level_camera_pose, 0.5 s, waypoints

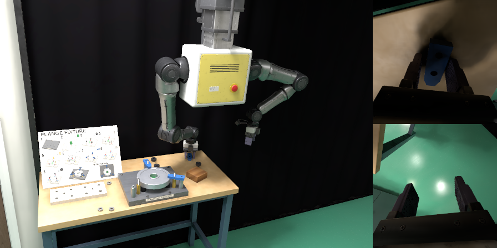R 450 768 1740, 0 100 0, 44 0 90, 66. L 86 944 1826, 0 100 -1, 100 0 2, 44. Base. Camera 945, 2 37 93, 100 -7 0
R613692685500600500544500590066 L522736706500600499600500502044 B500500500

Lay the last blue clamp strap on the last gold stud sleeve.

L522736706500600499600500502005
